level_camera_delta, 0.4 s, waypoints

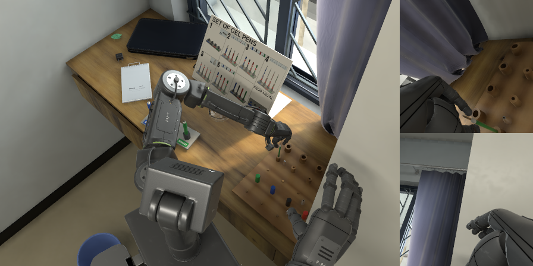R 126 525 249, 10 42 90, 58 -76 30, 81, tips 13 -10 103, 18 89 104, 3 90 105, -11 90 102, -24 88 86. L 197 1164 748, 0 100 0, -92 0 -39, 7, tips 12 -25 104, 13 -53 106, 5 -36 62, -8 -34 55, -18 -33 50. Base. Camera 2165, -7 82 57, 100 8 0

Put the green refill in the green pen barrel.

R500500500t500500500 L500505501500500500497t500497500i500504500m500500500r500500499l500500500 B500500500
